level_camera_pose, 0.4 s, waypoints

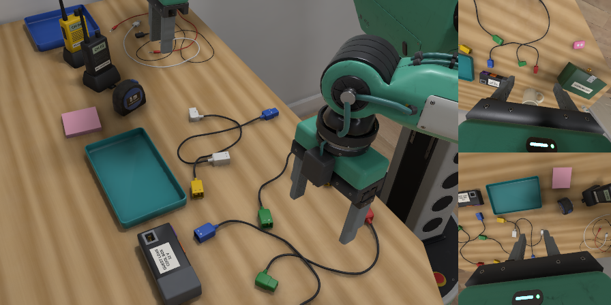R -123 496 800, -11 99 -6, -51 0 86, 37. L 125 522 423, -8 99 -7, 60 -1 -80, 84. Camera 1536, 0 70 71, 100 0 0
R469624450489599494449500586037 L531631356492599493560499420084

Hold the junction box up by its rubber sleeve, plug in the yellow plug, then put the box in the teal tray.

R491636442482596481431501572037 L516641356489597478586498450084
